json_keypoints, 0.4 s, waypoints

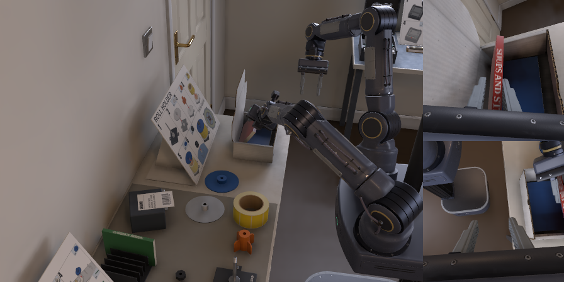R 290 -444 218, 1 53 -85, 100 -3 0, 50. L 490 -377 107, 34 -69 -63, -87 3 -50, 24. Base. Camera 373 1238 1141, 14 -81 -57, -98 -17 0
{"right": {"points": [287.8, -507.4, 319.6, 254.8, -442.5, 218.1, 324.4, -444.9, 217.8]}, "left": {"points": [449.0, -294.0, 182.8, 470.7, -376.6, 95.6, 508.7, -378.1, 117.6]}, "base": [0.0, 0.0, 0.000]}

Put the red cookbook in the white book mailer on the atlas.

{"right": {"points": [287.6, -507.8, 319.4, 254.8, -442.3, 218.2, 324.4, -445.6, 217.5]}, "left": {"points": [448.5, -294.1, 183.0, 449.4, -375.6, 83.6, 529.3, -378.8, 129.9]}, "base": [-0.6, 0.0, 0.000]}
